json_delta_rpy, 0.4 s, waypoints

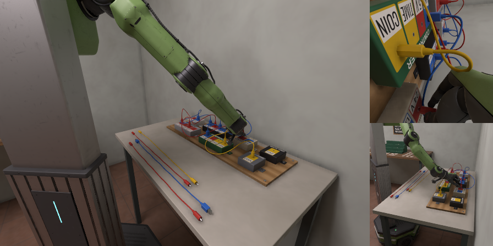R 311 -659 874, 43 -68 -59, 86 51 4, 0, tips 14 39 123, 15 66 128, 7 44 64, -10 38 58. Base. Camera -539 -450 1258, 93 10 -36, 10 -99 -2

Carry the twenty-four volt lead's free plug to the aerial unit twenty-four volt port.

{"arm": {"position": {"x": 7.7, "y": 0.0, "z": 19.0}, "rotation": {"roll": 1.2, "pitch": 3.4, "yaw": 0.0}, "grip": 0.13, "thumb": {"thumb_x": 1.1, "thumb_y": -11.0, "thumb_z": 1.0}, "index": {"index_x": 0.0, "index_y": 2.5, "index_z": -2.0}, "middle": {"middle_x": 0.0, "middle_y": 0.0, "middle_z": 7.3}, "ring": {"ring_x": 0.0, "ring_y": 1.1, "ring_z": 5.3}}}
